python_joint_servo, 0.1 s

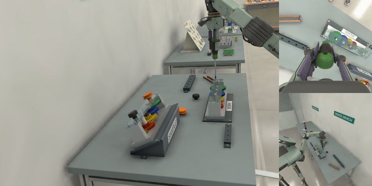R joints -37 122 60 98 52 110 -88, 582 -162 274, 0 0 -100, -19 98 0, 33. Torso joints 604. Base. Camera 915 1337 568, 5 -95 -32, -99 -2 -11
arm.servo_j([-0.644, 2.127, 1.052, 1.717, 0.902, 1.920, -1.541])
arm.gripper.move(0.033)
torso.move(0.604)
base.move(0.000, 0.000, 0.000)

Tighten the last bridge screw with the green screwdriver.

arm.servo_j([-0.638, 2.125, 1.058, 1.713, 0.907, 1.919, -1.898])
arm.gripper.move(0.000)
torso.move(0.605)
